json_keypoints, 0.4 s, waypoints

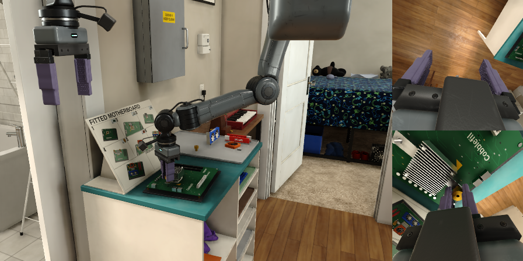R 416 -37 842, -1 0 -100, -76 65 0, 20. L 450 419 1219, 0 0 -100, 0 -100 0, 94. Base. Camera 65 946 1321, 23 -93 -28, -97 -24 0
{"right": {"points": [417.0, -37.1, 961.6, 431.5, -50.2, 841.6, 401.2, -24.5, 841.7]}, "left": {"points": [450.5, 418.9, 1339.1, 450.5, 361.9, 1219.1, 450.4, 475.9, 1219.1]}, "base": [0.0, 0.0, 0.000]}

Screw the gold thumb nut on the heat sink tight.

{"right": {"points": [417.1, -37.6, 960.6, 421.9, -54.2, 840.6, 410.8, -20.5, 840.7]}, "left": {"points": [450.4, 418.7, 1339.0, 450.4, 361.7, 1219.0, 450.3, 475.7, 1219.0]}, "base": [-0.2, 0.0, 0.000]}
